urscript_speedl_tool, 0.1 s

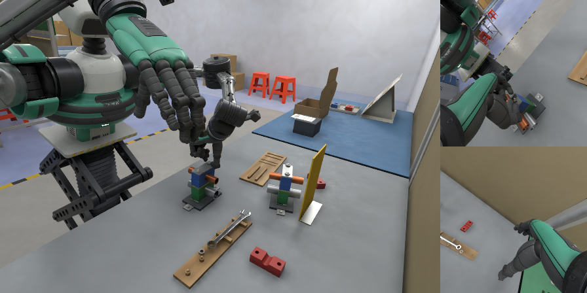R -69 122 349, 0 100 0, 82 0 -58, 96, tips 15 -12 123, 21 106 124, 4 106 125, -13 107 122, -28 104 102. L -15 376 682, 0 100 0, 58 0 -81, 14, tips 17 -27 107, 17 -66 108, 7 -45 69, -10 -42 60, -22 -40 55. Base. Camera 483, 2 42 91, 100 -6 0

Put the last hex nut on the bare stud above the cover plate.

speedl(in_tool([0.000, 0.000, 0.000, 0.00, 0.00, 0.00]), a=5) # right
rq_move(0) # right
set_thumb([0.000, 0.000, 0.000]) # right
set_index([0.000, 0.000, 0.000]) # right
set_middle([0.000, 0.000, 0.000]) # right
set_ring([0.000, 0.000, 0.000]) # right
set_little([0.000, 0.000, 0.000]) # right
speedl(in_tool([0.000, 0.000, 0.000, 0.00, 0.00, 0.00]), a=5) # left
rq_move(220) # left
set_thumb([0.000, 0.000, 0.000]) # left
set_index([0.000, 0.000, 0.000]) # left
set_middle([0.000, 0.007, 0.010]) # left
set_ring([0.000, -0.009, 0.009]) # left
set_little([0.000, 0.000, 0.000]) # left
set_base([0.000, 0.000, 0.00])
